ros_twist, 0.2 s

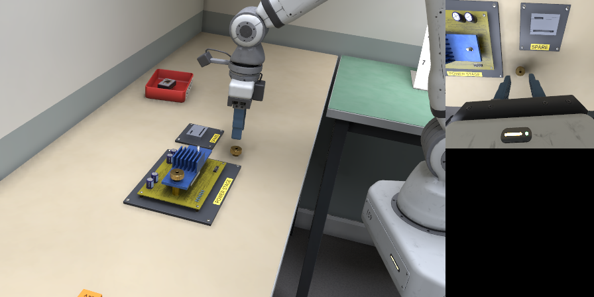R 478 -127 66, -1 1 -100, -22 -97 -1, 39. Base. Camera 620 831 540, -10 -87 -48, -99 6 9

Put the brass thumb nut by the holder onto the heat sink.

twist: {linear: {x: -0.003, y: -0.003, z: -0.072}, angular: {x: -0.04, y: 0.01, z: 0.02}}
gripper: {position: 0.039}
cmd_vel: {linear: {x: 0.000, y: 0.000}, angular: {z: 0.00}}
